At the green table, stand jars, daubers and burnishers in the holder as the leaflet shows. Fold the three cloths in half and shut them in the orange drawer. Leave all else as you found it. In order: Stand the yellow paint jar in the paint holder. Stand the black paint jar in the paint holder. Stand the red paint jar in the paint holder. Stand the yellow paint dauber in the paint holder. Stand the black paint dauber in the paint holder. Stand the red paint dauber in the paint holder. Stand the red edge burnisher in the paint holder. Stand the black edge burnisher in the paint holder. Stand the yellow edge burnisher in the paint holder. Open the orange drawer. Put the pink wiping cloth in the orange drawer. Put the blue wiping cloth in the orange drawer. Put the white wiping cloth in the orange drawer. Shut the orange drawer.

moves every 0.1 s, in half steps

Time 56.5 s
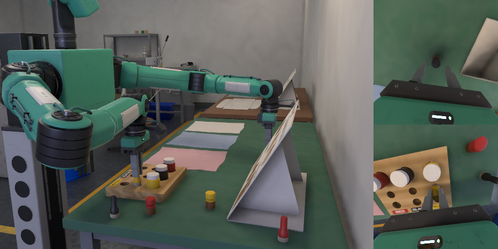C512 R460597507500600500473500404015e438543417 L580596585500600500473500404051e511540647

R498504499
R498502499
hold
hold
R497504501
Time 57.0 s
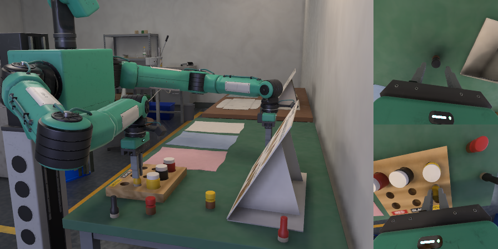C512 R460598507500600500473500404015e438544417 L580596585500600500473500404051e511540647

R497510501
R498512499
R498512499
R497510501
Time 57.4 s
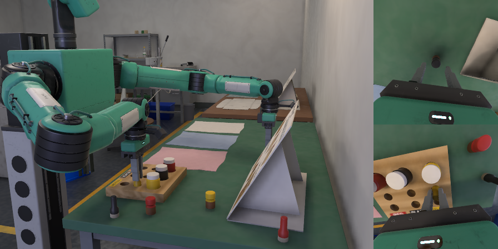C512 R460600507500600500473500404015e437545417 L580596585500600500473500404051e511540647

R499508502
R499504502
R497502501
hold
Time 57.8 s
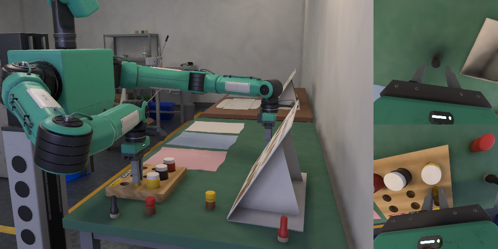C512 R460602507500600500473500404015e437546417 L580596585500600500473500404051e511540647

hold
R497500501500500500521
hold
hold
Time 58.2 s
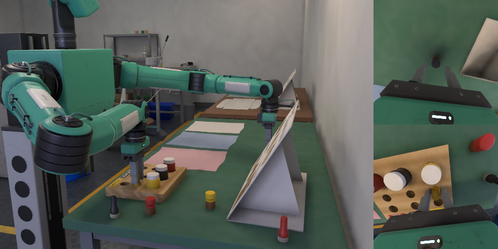C512 R460602507500600500473500404036e437546417 L580596585500600500473500404051e511540647

R498500499
hold
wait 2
R499492502
R499484502
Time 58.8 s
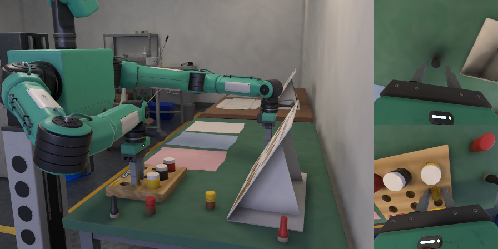C512 R460602507500600500473500404036e437546417 L580596585500600500473500404051e511540647

R498472499
R496464495
R494460487
R491462476501500498504
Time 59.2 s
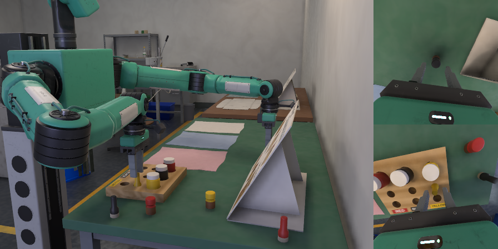C512 R459595506500600500473500404036e437542416 L580596585500600500473500404051e511540647

R486470457
R480480441
R476490427
R474496419499500502503
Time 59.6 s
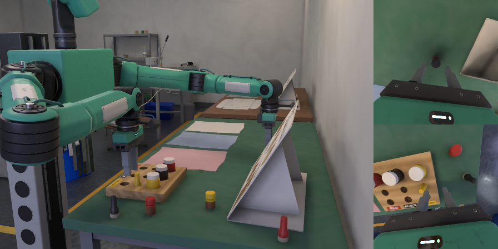C512 R456591495501600500473501404040e423538407 L580596585500600500473500404051e511540647

R473500416
R475500417
R476502423
R479504431
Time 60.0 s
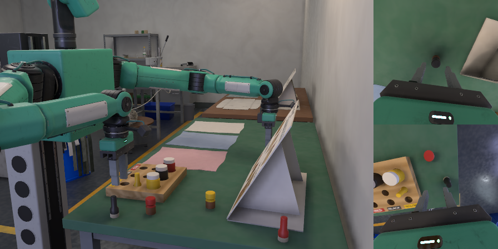C512 R451591477500600500473500404039e399535400 L580596585500600500473500404051e511540647

R484506449
R488508465
R492508481
R495506492
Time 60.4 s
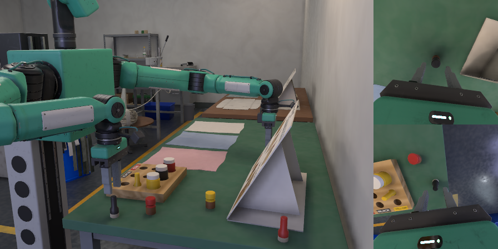C512 R449593469500600500473500404039e388533398 L580596585500600500473500404051e511540647

R498502499
hold
hold
R499502502
R499506502
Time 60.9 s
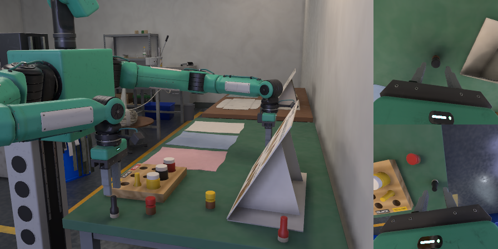C512 R449594469500600500473500404039e388534398 L580596585500600500473500404051e511540647

R501512503
R501518503e509502501
R500526504e511504502
R500530504
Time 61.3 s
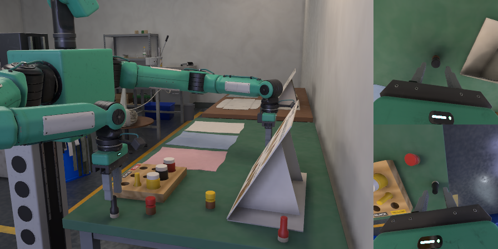C512 R449598469500600500472500404039e389534398 L580596585500600500473500404051e511539647

R498530503
R499526502
R498518499
R498512499
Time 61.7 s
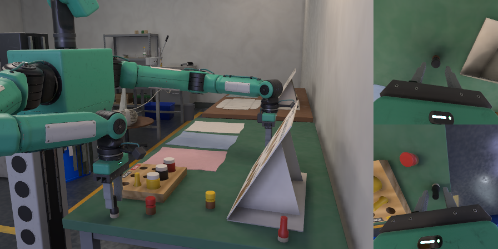C512 R449603469500600500473500404039e389536399 L580596585500600500473500404051e511539647

hold
R499500502
hold
hold
R499498502500500500496
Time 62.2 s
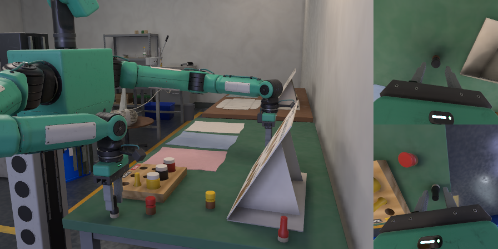C512 R449604469500600500473500404039e389537399 L580596585500600500473500404051e511539647

hold
R499500502498500499496
R497500501498500499496
R497498501500500500496
